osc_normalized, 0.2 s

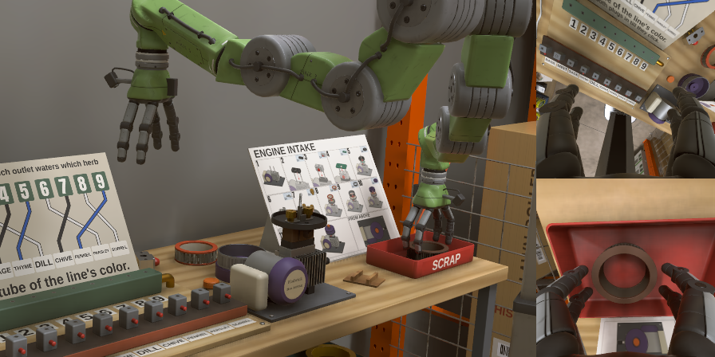R 282 -653 46, 0 0 -100, 34 94 0, 103, tips 18 -60 146, 18 59 147, -18 59 147, -18 -59 146. L 628 50 331, 0 0 -100, 14 -99 0, 126, tips 18 74 147, 18 -74 147, -18 -74 147, -18 74 147. Base. Camera -265 1408 635, 42 -88 -21, -90 -44 5

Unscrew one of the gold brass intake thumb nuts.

[0.022, 0.058, 0.259, -0.002, 0.000, 0.041, -0.58, 0.000, 0.025, 0.000, 0.000, -0.008, -0.006, 0.000, -0.015, -0.006, 0.000, 0.027, 0.000, 0.000, 0.000, 0.000, 0.000, 0.000, 0.000, -1.00, 0.000, 0.000, 0.000, 0.000, 0.000, 0.000, 0.000, 0.000, 0.000, 0.000, 0.000, 0.000, 0.000, 0.000, 0.000]
